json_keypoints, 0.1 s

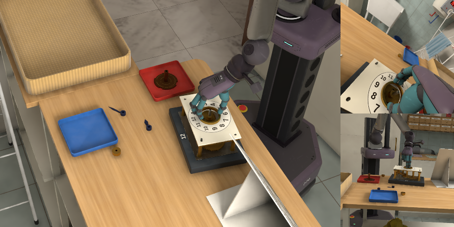R 565 111 125, 1 -1 -100, 87 -50 1, 48, tips 15 15 124, 24 76 126, 6 80 126, -10 43 57, -22 42 51. Camera 1488 802 1363, -50 -46 -74, -71 70 4
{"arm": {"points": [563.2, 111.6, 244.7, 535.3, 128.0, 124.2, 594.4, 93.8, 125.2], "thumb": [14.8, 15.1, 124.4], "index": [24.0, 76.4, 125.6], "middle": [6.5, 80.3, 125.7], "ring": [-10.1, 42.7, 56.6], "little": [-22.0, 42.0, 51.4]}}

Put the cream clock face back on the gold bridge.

{"arm": {"points": [563.1, 111.5, 239.5, 541.6, 124.2, 119.1, 588.0, 97.3, 119.9], "thumb": [17.8, 46.3, 116.5], "index": [22.5, 63.0, 123.2], "middle": [6.0, 63.8, 121.2], "ring": [-10.3, 42.7, 56.4], "little": [-21.6, 42.1, 51.4]}}
